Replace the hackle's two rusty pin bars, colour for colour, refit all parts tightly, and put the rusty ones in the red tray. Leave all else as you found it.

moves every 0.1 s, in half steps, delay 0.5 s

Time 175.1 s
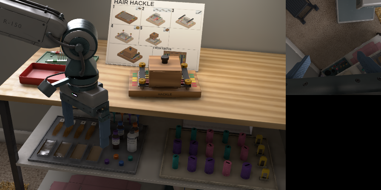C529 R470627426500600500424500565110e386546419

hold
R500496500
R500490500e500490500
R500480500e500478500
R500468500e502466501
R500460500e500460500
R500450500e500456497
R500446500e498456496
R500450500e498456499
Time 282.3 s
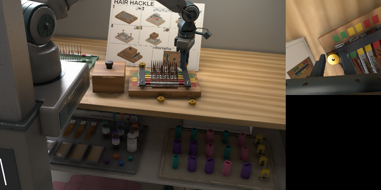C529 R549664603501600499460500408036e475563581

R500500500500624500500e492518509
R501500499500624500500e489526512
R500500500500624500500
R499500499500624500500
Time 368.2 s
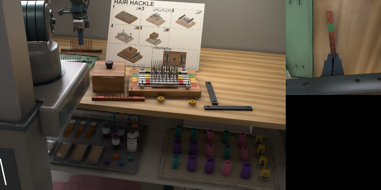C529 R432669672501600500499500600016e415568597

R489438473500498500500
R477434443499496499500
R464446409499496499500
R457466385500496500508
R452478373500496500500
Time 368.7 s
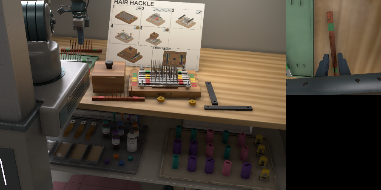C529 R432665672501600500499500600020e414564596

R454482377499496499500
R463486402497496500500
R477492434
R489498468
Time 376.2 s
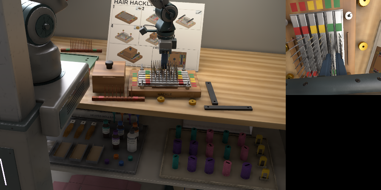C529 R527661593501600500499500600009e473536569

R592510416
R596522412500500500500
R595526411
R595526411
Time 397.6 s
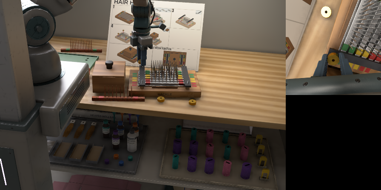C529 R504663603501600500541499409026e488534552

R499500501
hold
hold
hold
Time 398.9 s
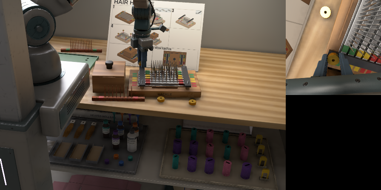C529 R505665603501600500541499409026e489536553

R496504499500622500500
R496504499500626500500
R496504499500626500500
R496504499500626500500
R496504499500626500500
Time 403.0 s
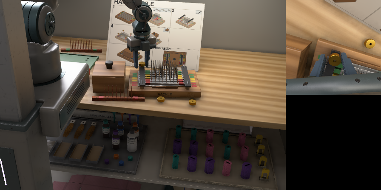C529 R504666603501600499580499560036e449541584

R501498501500376500500
R500500500500376500500e535490475
R500498500500376500500
R500498500500376500500
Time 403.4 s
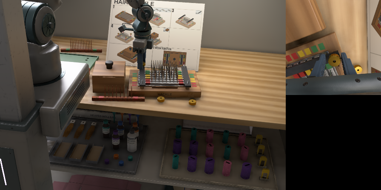C529 R504665603501600500503500600035e458536578

R503498500500376500500
R500500500500376500500
R500500500500378500500
R500500500500378500500
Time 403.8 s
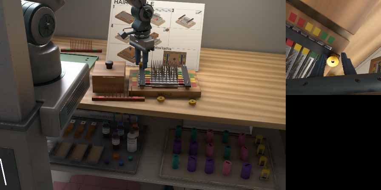C529 R504665603501600499431501572035e464534573

R500498500500376500500
R500498500500376500500
R500500500500376500500
R501500499500376500500e533508473
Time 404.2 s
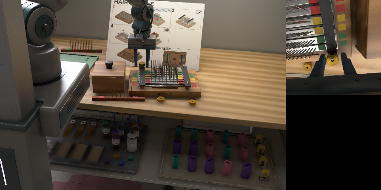C529 R504665603501600500402501479035e474533566

R500498500500378500500
R500498500500386500500
R500500500500426500500
R501500499500472500464
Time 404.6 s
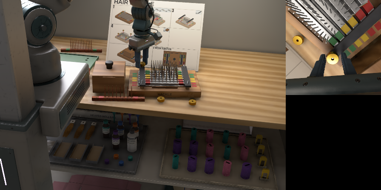C529 R504665603501600500445500416035e480533561

hold
hold
hold
R499500501500508500500
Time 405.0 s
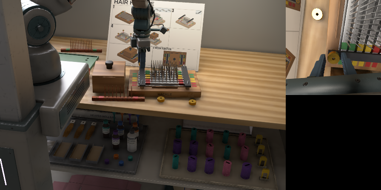C529 R504665603501600499537499407035e488536554

R499500501500550500500
R499500501500596500500
R500500500500620500500
R500500500500624500500
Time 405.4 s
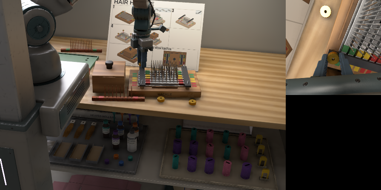C529 R505665603501600499541499409026e488536554

R499500499500624500500
R499500499500624500500
R499500499500624500500
R499500499500624500500
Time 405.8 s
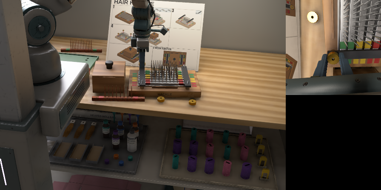C529 R505665603501600499497499400026e485535556

R497500497500624500500
R497500497500624500500
R497500497500622500500
R497500497499622501500
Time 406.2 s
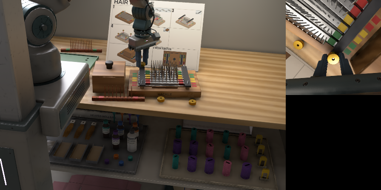C529 R505665604501600499413500450026e476533564

R497500497499624501500
R496500496499624501500e453512535
R494500497499624501500
R494500497499624501500
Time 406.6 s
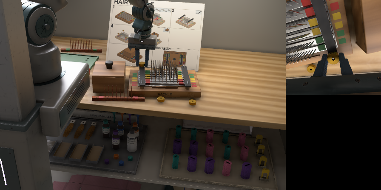C529 R505665604501600500403501526026e470533569

R496500499500624500500
R496500499500624500500
R496500499500624500500
R496500499500624500500
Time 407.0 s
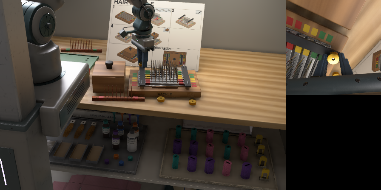C529 R505665604501600500471501596026e459536577

R497500500500624500500
R497500500500624500500
R497500500500624500500
R499500501500616500500
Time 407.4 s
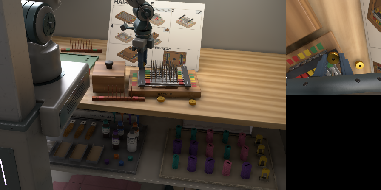C529 R505665603501600499557500582026e451539583

R499500501500574500500
R499500501500528500500
hold
hold
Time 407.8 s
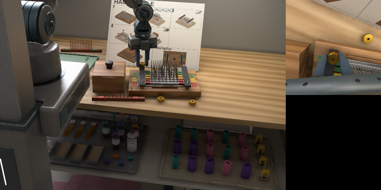C529 R505665603501600499600499507026e443545587

R500500503500498500510
hold
R500500500
hold
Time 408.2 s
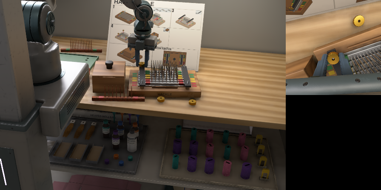C529 R505664603501600499596499474026e441547589

R500500497500492500500
R499500499500450500500
R500500500500404500500
R500500500500380500500e531478482
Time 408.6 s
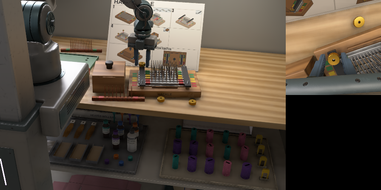C529 R505664604501600499597499474036e441547589

R500500500500376500500
R497500500500376500500
R500500500499376501500
R500498500499376501500
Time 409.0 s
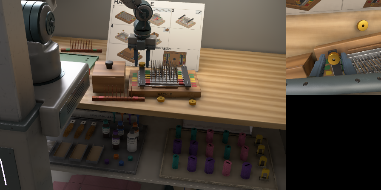C529 R505665604501600499600499508036e444544587

R500500500501376501500
R500500500501376501500
R500500500500376500500
R499498501500376500500
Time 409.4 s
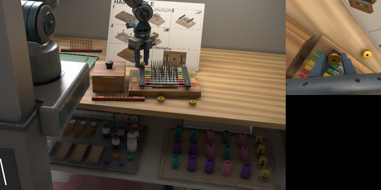C529 R505665603501600499556500583036e451539583

R499500499500376500500
R501500499500376500500
R500500500500378500500
R500498500500378500500
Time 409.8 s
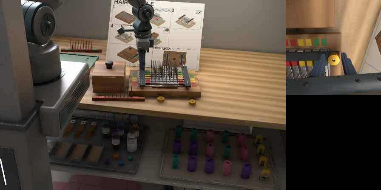C529 R505665603501600500469501595036e460535577

R500500500500376500500
R500500500500376500500
R500500500500376500500e532502475
R499500499500376500500
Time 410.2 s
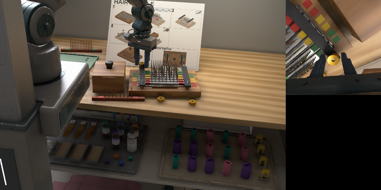C529 R505665603501600500411501545036e466534572

R500500500500376500500
R500500500500378500500
R500500500500378500500
R499500499500376500500
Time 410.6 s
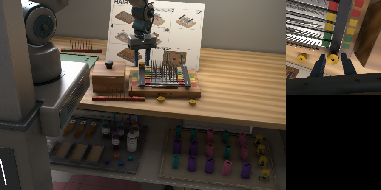C529 R505665603501600500414500448036e476533564

R500500500500384500500
R500500500500426500500
R500500500500472500464
hold
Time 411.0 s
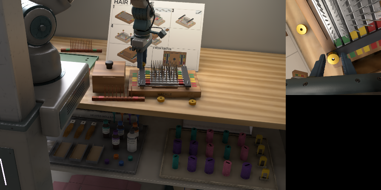C529 R505665603501600499476500403036e481534560

hold
hold
R499500501500510500500
R500500500500550500500
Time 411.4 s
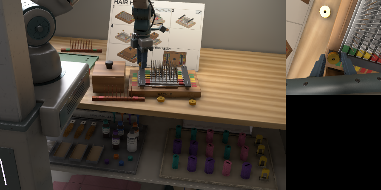C529 R504665603501600499542499409031e488536554

R500500500500596500500
R500500500500620500500
R500500500500624500500
R500500500500624500500
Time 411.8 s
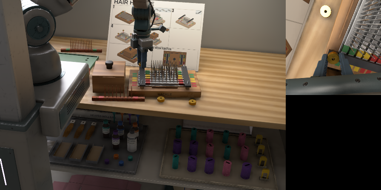C529 R505665603501600499541499409026e488536554

R499500499500624500500
R499500499500624500500e456496535
R499500499500624500500
R497500497499624499500
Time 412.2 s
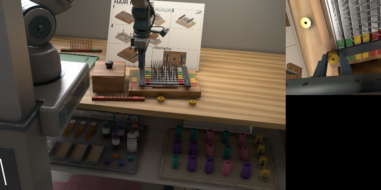C529 R505665603500600499475499403026e483534558

R497500497499624499500
R497500497499624501500
R497500497499622501500
R496500496499622501500
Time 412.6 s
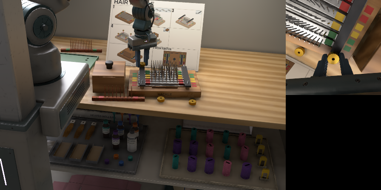C529 R505665604500600500404500471026e473533566

R496500496499624501500
R496500496499624501500
R494500497499624501500
R496500499499624501500
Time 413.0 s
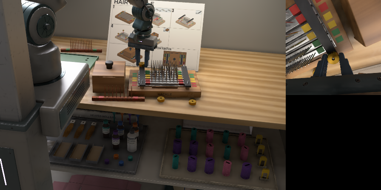C529 R505665604501600500417501556026e466534572

R496500499499624501500
R496500499499624501500
R496500499500624500500
R497500500500622500500
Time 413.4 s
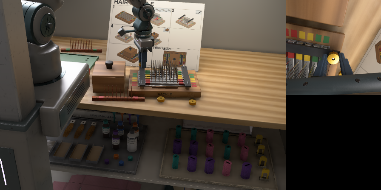C529 R505665603501600500493500600026e457536578

R497500500499622501500
R499500501500624500500e461532527
R499500501500616500500
R499500501500574500500
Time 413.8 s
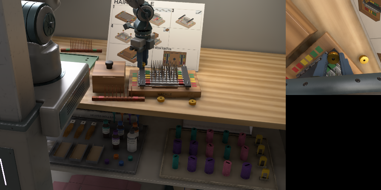C529 R505665603501600500574499567026e449540584

R499500501500528500500
hold
hold
R500500503500500500510
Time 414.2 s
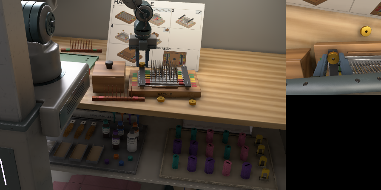C529 R505665603501600500599499487026e442546589

hold
R500500503500498500500
hold
hold
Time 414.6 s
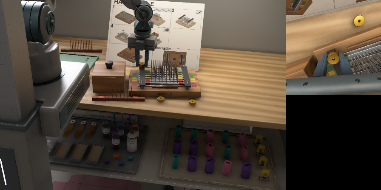C529 R505665603501600500596499474026e441547589

R500500500
R500502497500490500500
R500500497500450500500
R499500499500404500500
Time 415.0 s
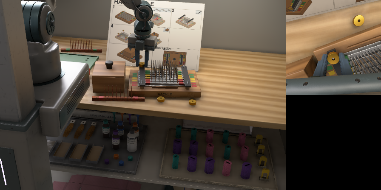C529 R505665603501600500596499473035e441547589

R500500500500380500500
R500500500500376500500
R500500500500376500500
R500500500500376500500
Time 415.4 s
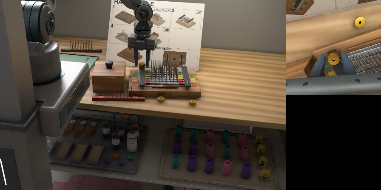C529 R505665604501600500599499488036e442546589

R500498500500376500500e533480476
R500498500500376500500
R499500501500376500500
R500500500499376501500
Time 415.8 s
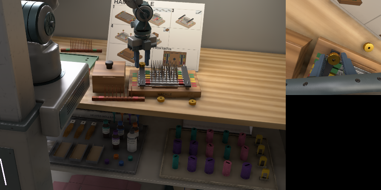C529 R505665604501600500580500560036e447542585

R500500500499376501500
R500500500500376500500
R499500499500376500500
R500500500500376500500
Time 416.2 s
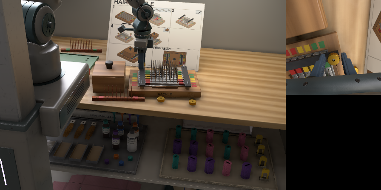C529 R505665603501600500503500600036e455537580

R500500500500376500500
R500500500500378500500
R500498500500378500500
R500500500500376500500
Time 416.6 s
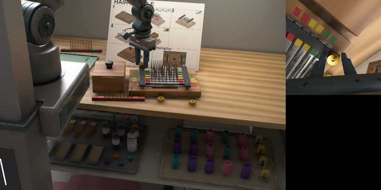C529 R505665603501600499416501555036e465534572

R500500500500376500500
R499500499500376500500e533504473
R499500499500376500500
R499500499500376500500
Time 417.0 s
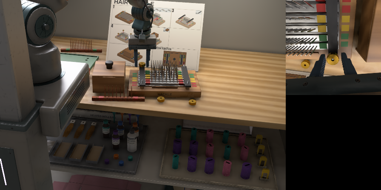C529 R505665603501600499405501469036e473533566

R500500500500378500500
R500500500500386500500
R501500501500426500500
R500500500500472500464
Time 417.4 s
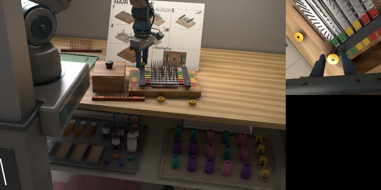C529 R504665603501600500466500406036e481534560

hold
hold
hold
R500500500500508500500
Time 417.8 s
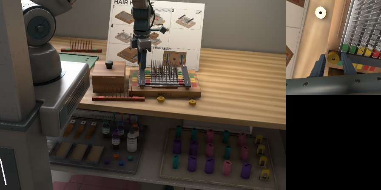C529 R505666603501600499540499408036e488536554

R500500500500550500500
R500500500500596500500
R500500500500620500500
R500500500500624500500
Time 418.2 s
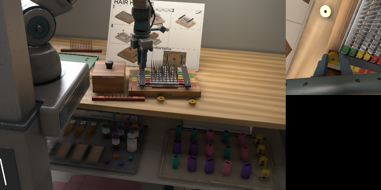C529 R505666603501600499541499409026e488536554

R500500500500624500500
R499500499500624500500
R499500499500624500500
R499500499500624500500e457498534
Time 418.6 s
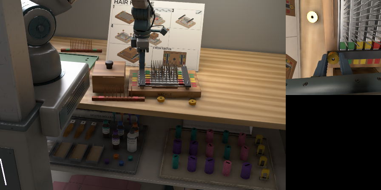C529 R505666603501600499497499400026e485535557

R497500497500624500500
R497500497500624500500
R497500497500624500500
R497500497500622500500
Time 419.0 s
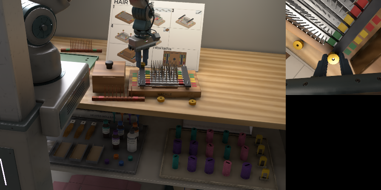C529 R505665604501600499413500450026e476533565

R497500497499622501500
R496500496499624501500
R496500496499624501500
R494500497499624501500
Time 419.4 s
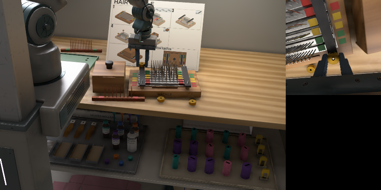C529 R505665604501600500404501526025e469533569

R496500499499624501500
R496500499499624501500
R496500499500624500500
R496500499500624500500
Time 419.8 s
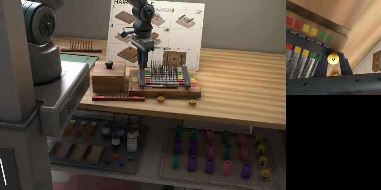C529 R505665604501600500471500596025e459536577

R497500500500624500500e457528528
R497500500500624500500
R499500501500624500500
R499500501500614500500
